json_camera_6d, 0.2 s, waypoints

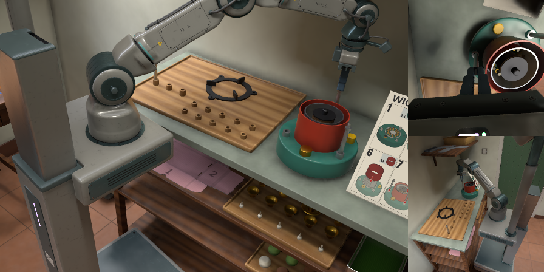R 413 -152 1216, -5 81 59, -35 54 -77, 7. Base. Camera 786, 4 -81 -59
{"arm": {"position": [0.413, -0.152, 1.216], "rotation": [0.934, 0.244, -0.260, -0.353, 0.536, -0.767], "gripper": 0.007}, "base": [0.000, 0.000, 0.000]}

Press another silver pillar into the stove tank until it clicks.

{"arm": {"position": [0.414, -0.151, 1.217], "rotation": [0.935, 0.241, -0.261, -0.353, 0.536, -0.767], "gripper": 0.000}, "base": [0.000, 0.000, 0.000]}
